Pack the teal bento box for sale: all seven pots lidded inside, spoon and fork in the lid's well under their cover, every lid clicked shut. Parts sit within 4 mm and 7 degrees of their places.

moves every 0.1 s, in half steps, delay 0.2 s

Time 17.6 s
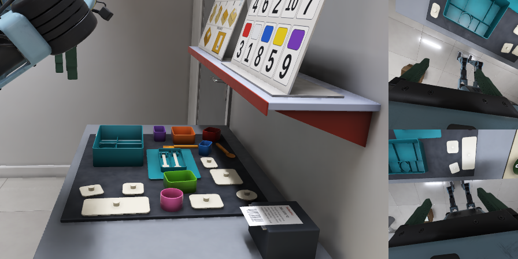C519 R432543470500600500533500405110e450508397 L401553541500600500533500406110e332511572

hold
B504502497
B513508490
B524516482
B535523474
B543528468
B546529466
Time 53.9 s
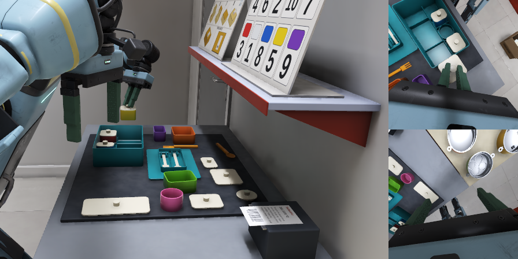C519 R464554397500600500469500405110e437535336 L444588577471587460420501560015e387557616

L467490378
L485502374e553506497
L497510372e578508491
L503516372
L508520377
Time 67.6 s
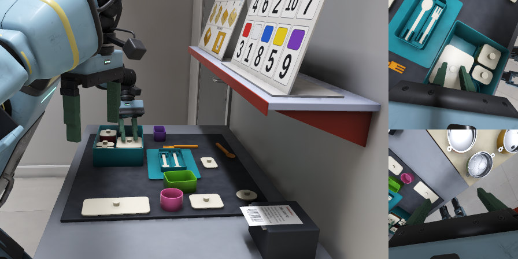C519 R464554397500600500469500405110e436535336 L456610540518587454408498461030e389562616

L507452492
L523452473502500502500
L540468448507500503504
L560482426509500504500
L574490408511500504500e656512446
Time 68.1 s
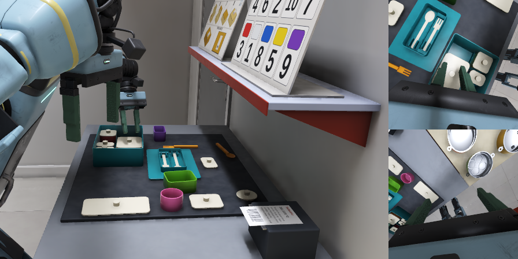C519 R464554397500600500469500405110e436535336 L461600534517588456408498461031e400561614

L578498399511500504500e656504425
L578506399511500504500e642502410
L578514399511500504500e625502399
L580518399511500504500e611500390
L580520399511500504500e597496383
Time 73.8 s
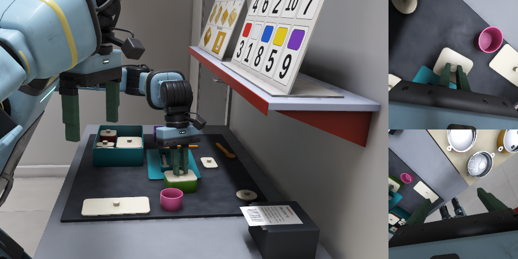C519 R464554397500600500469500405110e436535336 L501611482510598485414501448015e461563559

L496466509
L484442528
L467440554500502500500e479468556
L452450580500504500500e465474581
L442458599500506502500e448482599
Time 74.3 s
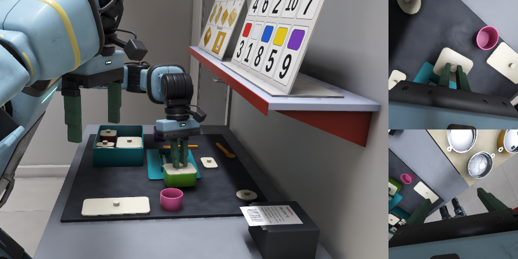C519 R464554397500600500469500405110e437536336 L498603486509598485414500448015e459558566

L438466608500506502500e436488602
L436472610500506502500e426494600
L436480610500506502500e415494596
L436486610500506500500
L436490610500506500500
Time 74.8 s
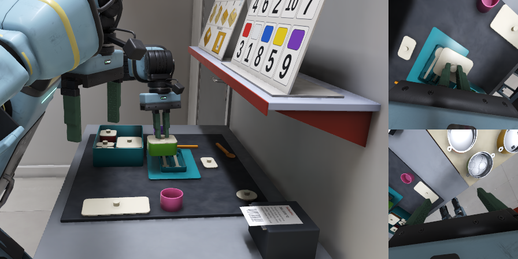C519 R464554397500600500469500405110e437536336 L482593514508598484412500453015e441555592

L434496611500506502500
L434498609500506502500
L436500608500506502500
L439502603500506500500
L445504594500506500500
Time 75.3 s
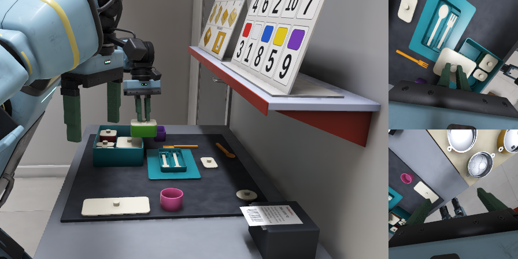C519 R464554397500600500469500405110e436535336 L464592544507598483409499458015e409556612

L460504568
L476502542502502502500
L490500519
hold
hold
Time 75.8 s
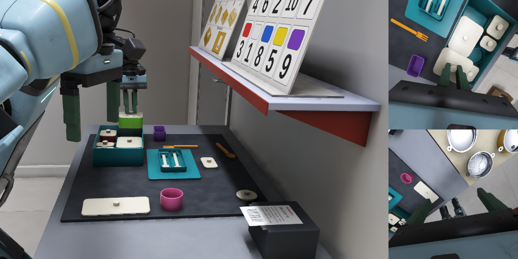C519 R464554397500600500469500405110e436535336 L453592563506598483408499461015e389555616

hold
L498508498
L495518497
L496528501498500500500
L501536504
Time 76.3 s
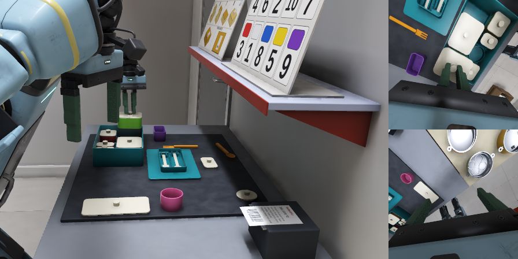C519 R464554397500600500469500405110e436535336 L453594563506598483408499461015e388556616

L503544503
L502548502
L500546500
L500538500
L500528500
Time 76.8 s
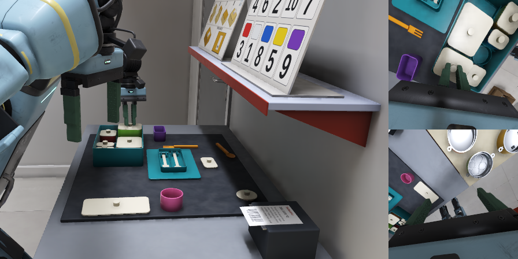C519 R464554397500600500469500405110e436535336 L453606563506598482408498461015e386557616

L500518500
L500508500
hold
L500502500500500500500
hold
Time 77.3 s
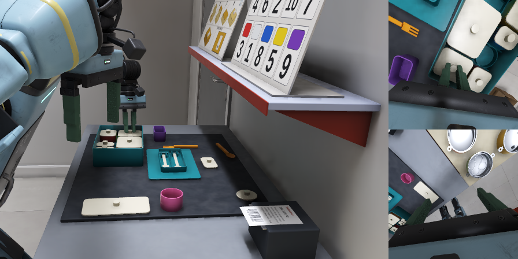C519 R464554397500600500469500405110e436535336 L453610563506598482408499461015e386558616

L502502500500500500515
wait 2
L500502500
L500498500
L502476500
L507452494500498500500
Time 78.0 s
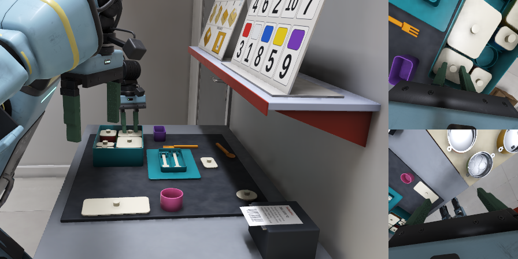C519 R464554397500600500469500405110e436535336 L453610563506598482408499461030e386558616

L524450476498496498500
L544462456496492499504e563496497
L568476434493488497500
L584482416491486496500
L589492409491486496500
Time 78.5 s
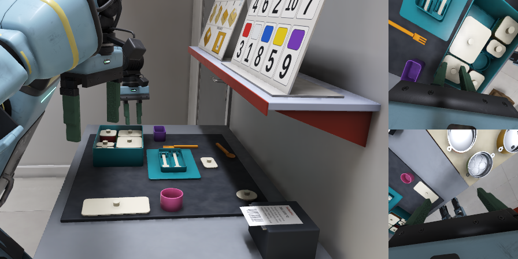C519 R464554397500600500469500405110e437536336 L460600556508598481410499457034e400557615

L591498409490484494500
L593504408490484494500
L593510410490484494500e594508445
L593514410490484494500
L593514410490484492500
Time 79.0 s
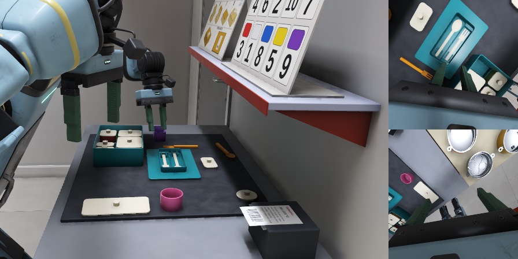C519 R464554397500600500469500405110e437536336 L482598534515596475416499446034e425560605

L591520409492484492500
L593520410492484492500
L593520410492484492500e566512416
L593522412492482492500e558512412
L595522412492482492500e555508404
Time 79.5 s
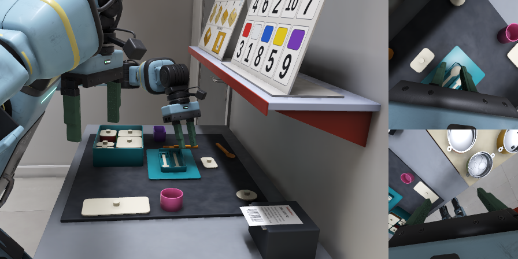C519 R464554397500600500469500405110e437536336 L510604506526592470426499433034e451564580

L593522412492484492500
L588520417494484491500
L582516425496486491500
L562514446496490493500
L538512467497494495500
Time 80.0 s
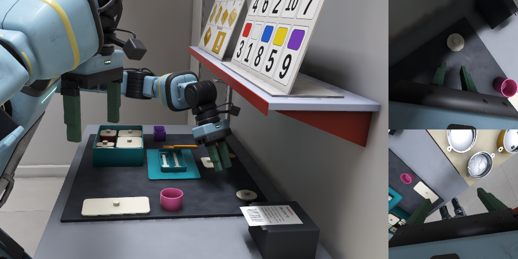C519 R464554397500600500469500405110e437536336 L535609482536588470437499422034e463567552

L518506488
L506502499500498498500
hold
hold
L508510500502500500500
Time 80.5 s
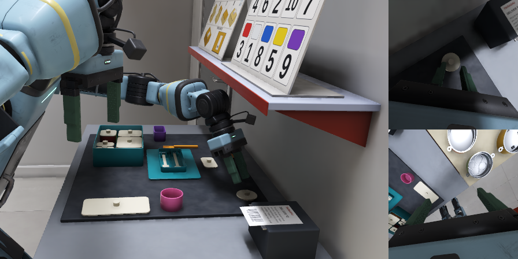C519 R464554397500600500469500405110e437536336 L542611475540587470440500420034e464568545

L514520499
L517528494502500500500
L517530492
L513526493
L509518494
